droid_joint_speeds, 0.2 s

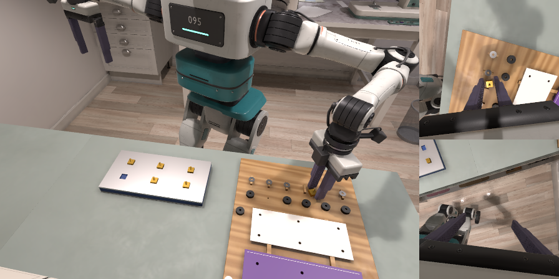R joints 118 79 -88 128 -66 110 -127, 299 -329 230, 0 0 -100, 0 -100 0, 128. L joints 118 112 -122 122 -102 91 149, 262 489 28, 0 0 -100, 69 72 1, 28. Torso joints 318. Base. Camera 766 479 587, -61 -42 -67, -57 82 0

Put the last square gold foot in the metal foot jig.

[0.00, 0.00, 0.00, 0.00, 0.00, 0.00, 0.00, 0.00, 0.00, 0.00, 0.00, 0.00, 0.00, 0.00, 0.05, 1.00, 0.000, 0.000, 0.000, 0.00]
